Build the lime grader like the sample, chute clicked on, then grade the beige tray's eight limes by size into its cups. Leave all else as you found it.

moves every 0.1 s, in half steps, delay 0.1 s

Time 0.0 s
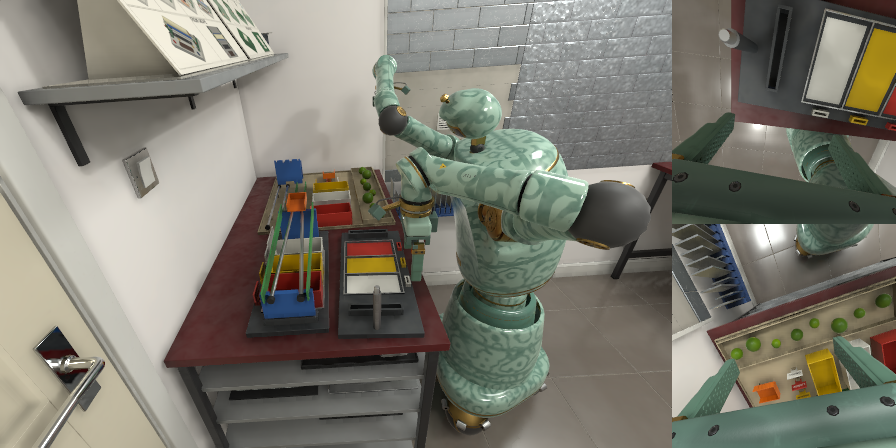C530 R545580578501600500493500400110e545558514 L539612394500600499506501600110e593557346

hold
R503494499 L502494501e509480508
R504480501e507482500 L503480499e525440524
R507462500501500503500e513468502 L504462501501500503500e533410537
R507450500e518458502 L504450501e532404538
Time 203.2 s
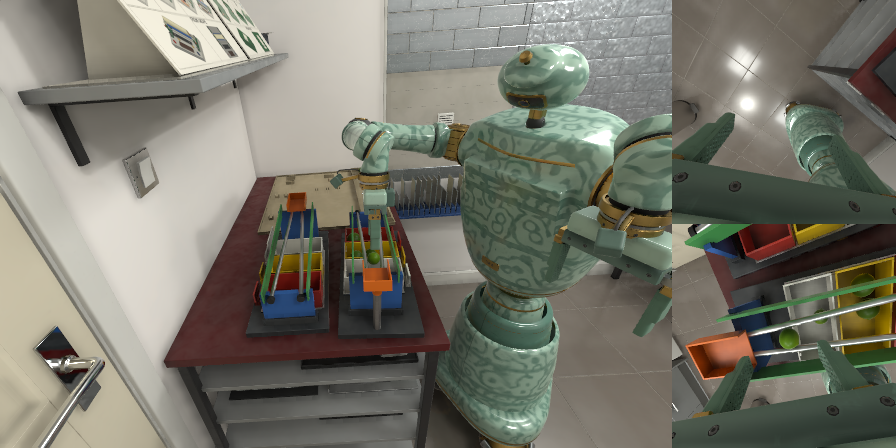C530 R521601408495599485503515599075e516557487 L591588334500600499457501590110e661514337

R553490519512500525500
R539494514511502519500
R519498511
hold
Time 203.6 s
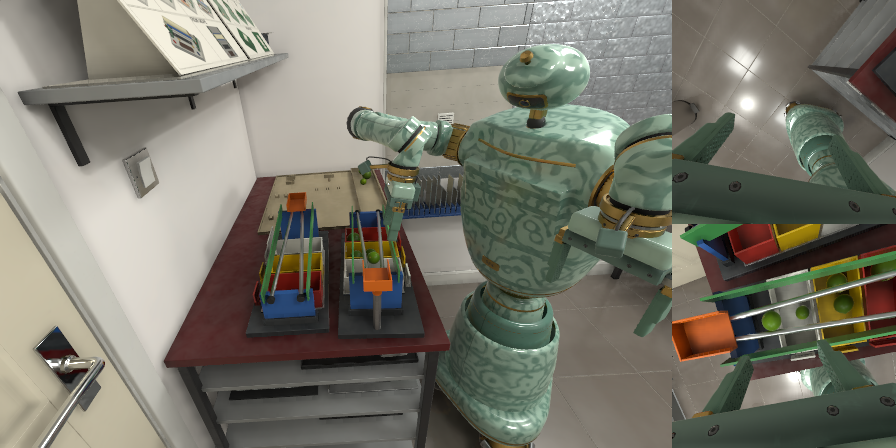C530 R529600411481598492502509600075e518551485 L591588334500600499457501590110e661514337

R500500500500500500500
hold
R499498504
R494502527
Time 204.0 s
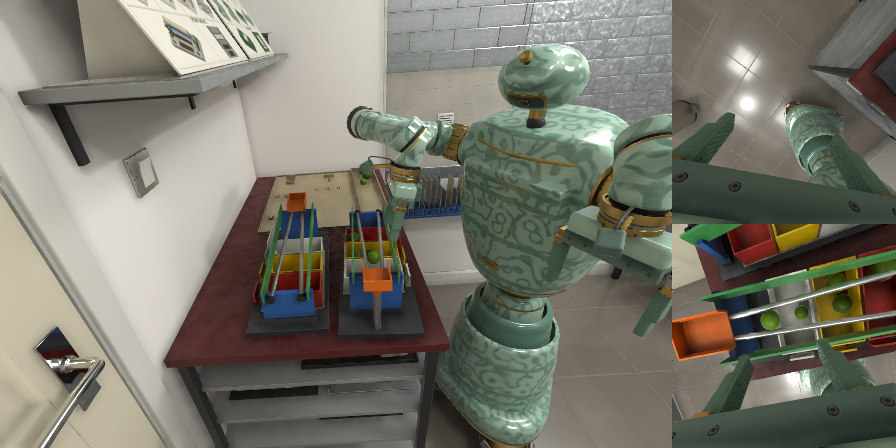C530 R529600412481598492502509600075e518551485 L591588334500600499457501590110e661514337

R486506553501498498487
R476510585502498497500
R469512610502500497500
R467514620502500497500
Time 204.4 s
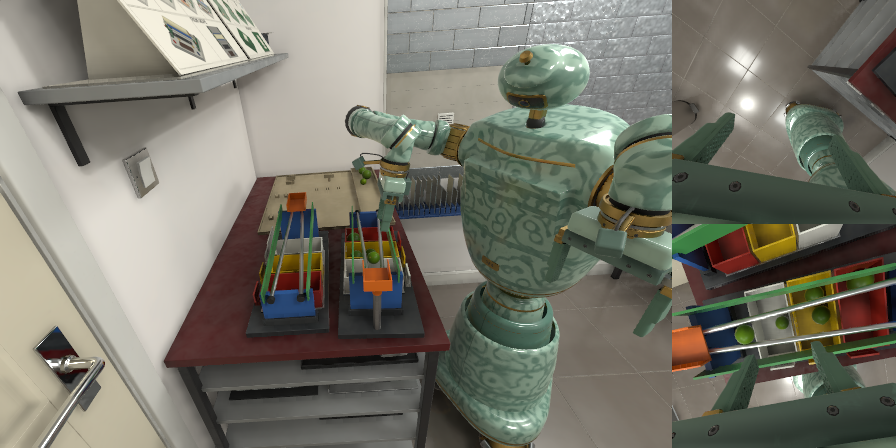C530 R524602429483598493502508600062e517554503 L591588334500600500457501590110e661514337

R469514621502498497500
R472514621502498497500
R473514622503500495500
R477514624
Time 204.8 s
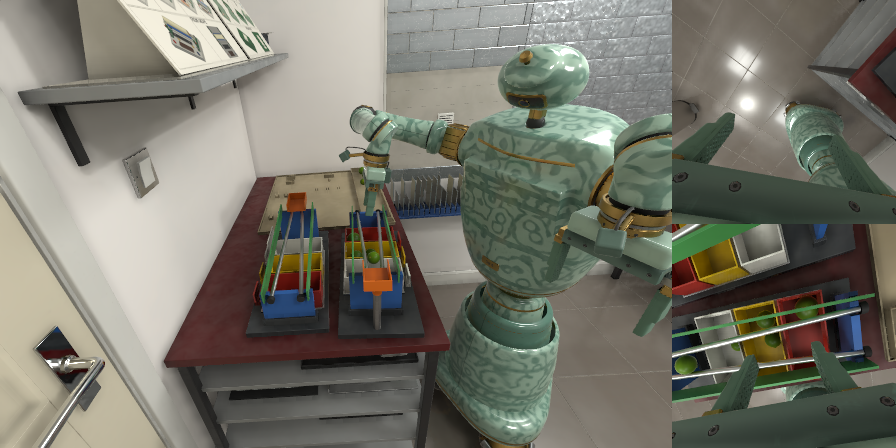C530 R517606455486599494501507600062e525559531 L591588334500600500457500590110e661514337

R479514624502498497500
R483514626502498497500
R487514626504500498500
R492514627505500496500
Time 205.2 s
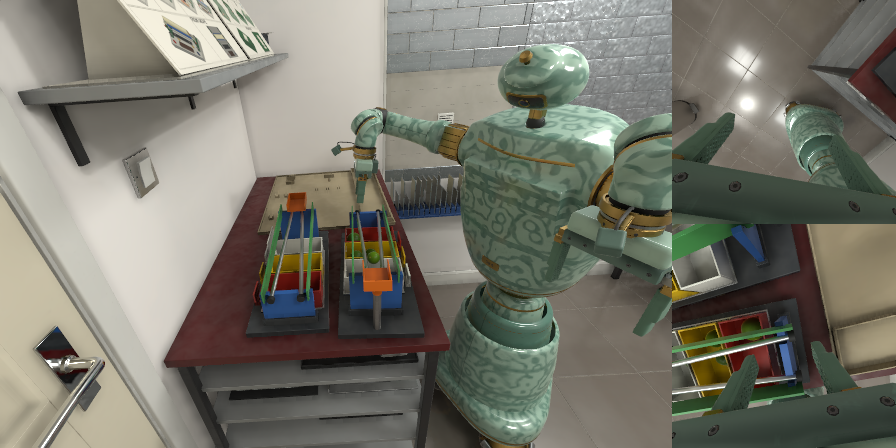C530 R513609483488599494500506600062e542567554 L591588334500600500457501590110e661514337

R494514626
R497514626502500497500
R501514626502498497500
R506514627504498498500e591530537
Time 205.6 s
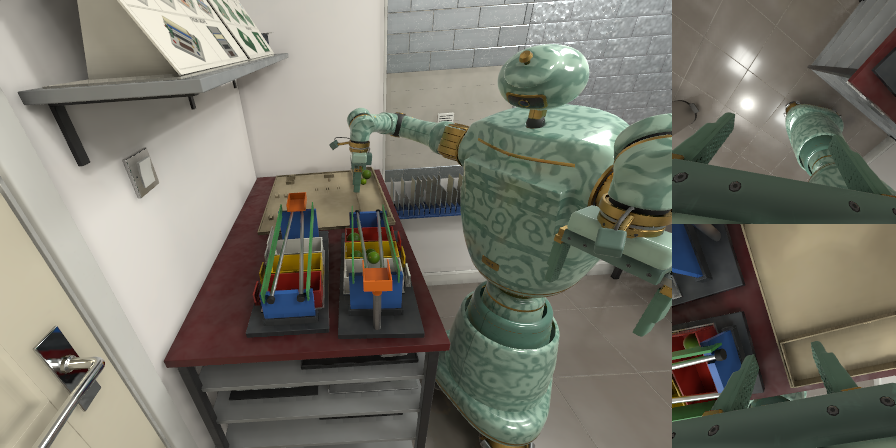C530 R513612511491599495500505600062e563575567 L591588334500600499457501590110e661514337

R509514627505500496500e583528527
R511514626
R515516628502500497500
R519514629503498495500
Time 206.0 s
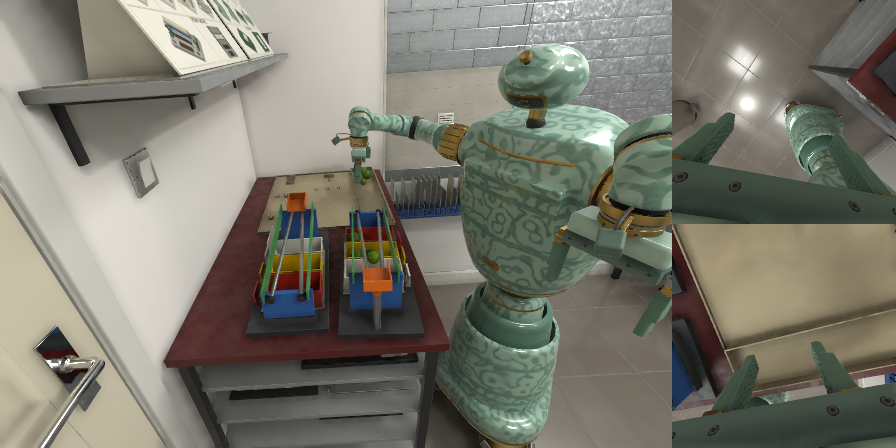C530 R516616538494600496499504600062e582579572 L591588334500600499457501590110e661514337

R521514625e563498506
R523514624504500498500e555498504
R524514625505500496500e545492501
R528514627e536488500
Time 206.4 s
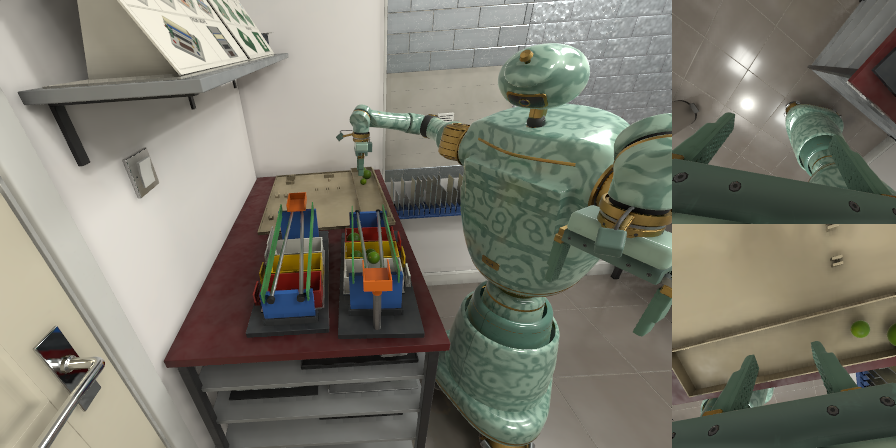C530 R521619566497600498499502600062e594578573 L591588334500600499457501590110e661514337

R527514624502500497500e522488500
R526514626502500497500e507488500
R524516625505498496500e497488501
R523524612e489490502
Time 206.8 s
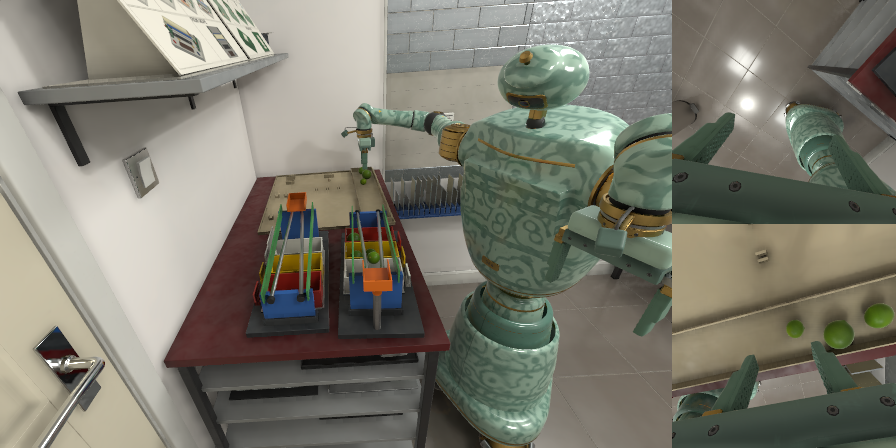C530 R527623596500600499498501600062e596575573 L591588334500600499457501590110e661514337

R520534596504500498500e486502500
R513542559
R504544527
R499528509
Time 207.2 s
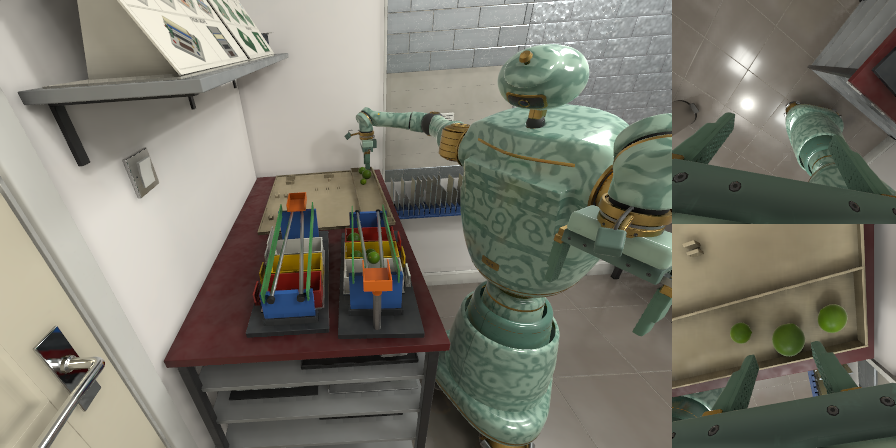C530 R530631606501600500498500600062e594577573 L591588334500600499457501590110e661514337

hold
hold
hold
R502520501
R502542501
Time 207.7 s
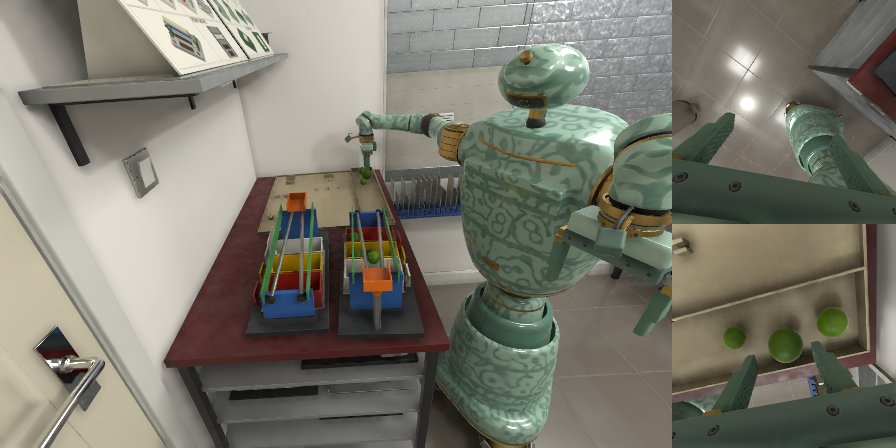C530 R530634607500600501498499600062e594578573 L591588334500600499457501590110e661514337

R502546501
R500538500e499522497
R500522500e496516499
Re497504501
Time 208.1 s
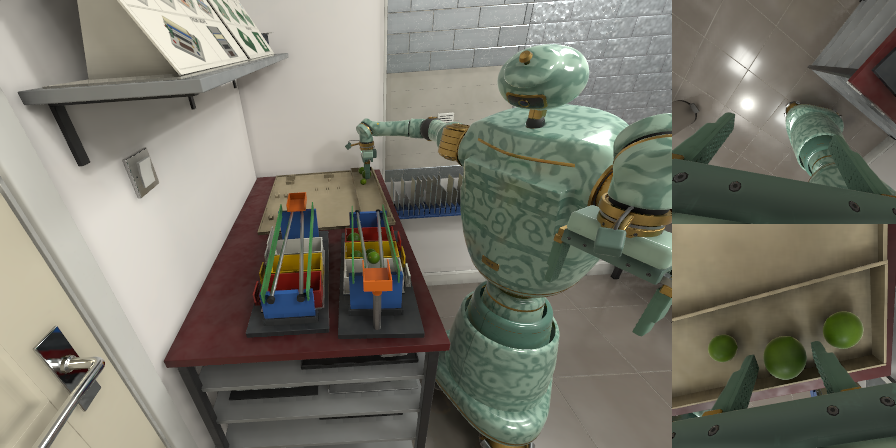C530 R530642607500600500498500600062e593583573 L591588334500600499457501590110e661514337

hold
R500498500500498500480
hold
R500500500500500500500
